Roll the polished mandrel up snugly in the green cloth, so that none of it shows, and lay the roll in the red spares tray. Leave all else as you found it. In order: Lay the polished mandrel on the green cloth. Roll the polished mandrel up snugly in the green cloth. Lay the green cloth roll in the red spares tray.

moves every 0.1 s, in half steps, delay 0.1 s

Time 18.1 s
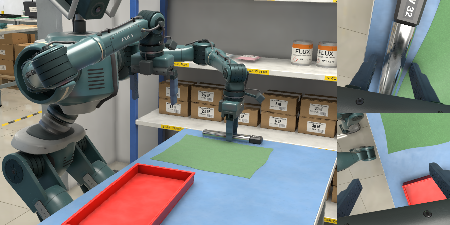C516 R492584568505599509589500454110e438550513 L556627622500600501462501407052e536565694

hold
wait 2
L500498500500500500460
L500494500500500500460
L500494500500500500460
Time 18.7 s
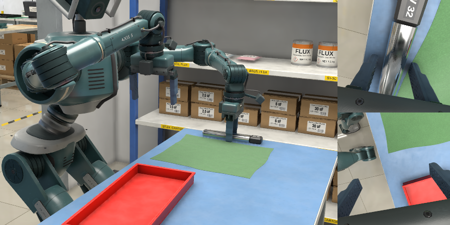C516 R492584568505599509589500454110e438550513 L556627622500600500462500408046e536565694

L500496500500500500463
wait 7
L500496500
hold
hold
L500484500
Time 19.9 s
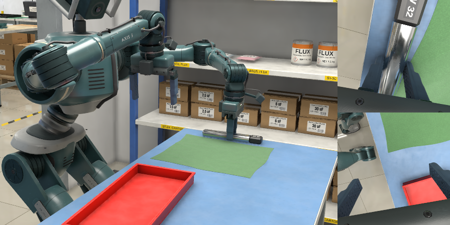C516 R492584568505599509589500454110e438550513 L556626622500600500462500408032e536565695

L500468498
L498446496500504498500
L492432492500512500500e498464492
L486442484500524500500
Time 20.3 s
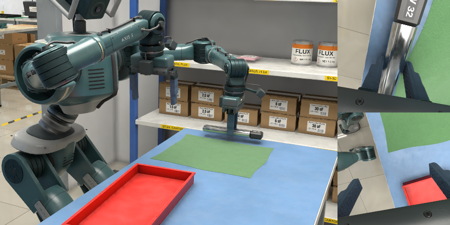C516 R492584568505599509589500454110e438550513 L556621621500600500461500408032e536563694

L480464478500534500500
L478484474500538500500
L478490474500538500500
L478496474500538500500
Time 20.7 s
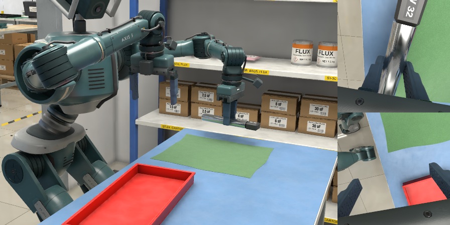C516 R492584568505599509589500454110e438550513 L552612617500600500442500418032e536559691

L478498474500538500500
L478498474498538500500
L478498476498538500500
L476498476500538500500e498492478
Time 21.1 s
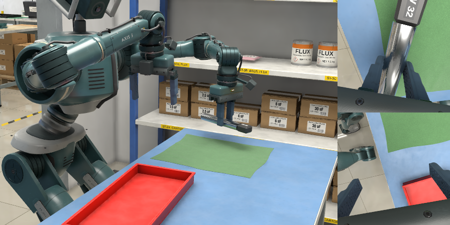C516 R492584568505599509589500454110e438550513 L548612612500600500422500437032e536559687

L476498474500538500500
L478496474500538500500
L478496474500538500500
L478496474500538500500
